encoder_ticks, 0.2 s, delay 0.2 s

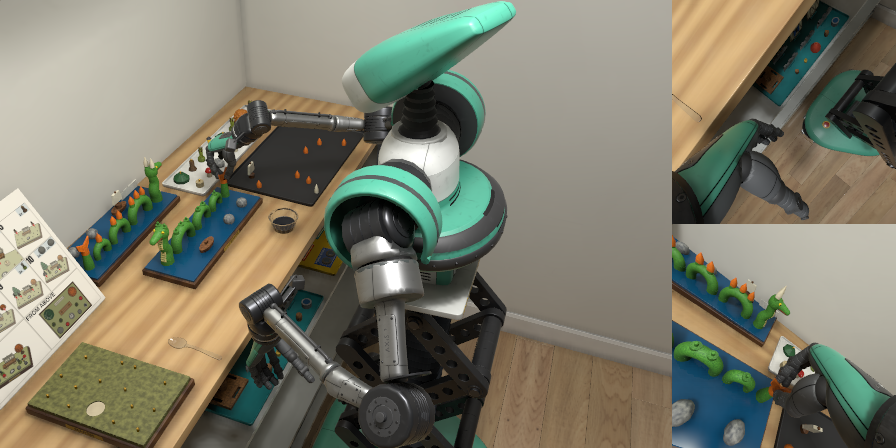R joints 47 40 -44 103 27 -79 45, 574 -186 91, 6 -3 -100, 100 -5 6, 8, tips 15 35 124, 22 57 126, 7 59 125, -10 43 56, -22 42 51. L joints -34 45 8 140 45 -94 13, 181 268 -28, -61 10 -78, -74 26 61, 96, tips 15 12 123, 21 -106 124, 4 -106 125, -13 -107 122, -28 -104 102. Torso joints 292. Base. Camera -190 1032 1035, 27 -74 -62, -94 -35 1
2583,2498,1547,3217,2360,1153,2559,8,15,35,124,22,57,126,7,59,125,-10,43,56,-22,42,51,1658,2555,2145,3639,2557,974,2194,96,15,12,123,21,-106,124,4,-106,125,-13,-107,122,-28,-104,102,292,0,0,2048

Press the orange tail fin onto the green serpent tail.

2601,2497,1557,3226,2374,1127,2552,8,15,35,124,22,57,126,7,59,125,-10,43,56,-21,41,51,1658,2555,2145,3640,2557,974,2194,96,15,12,123,21,-106,124,4,-106,125,-13,-107,122,-28,-104,102,292,0,0,2048
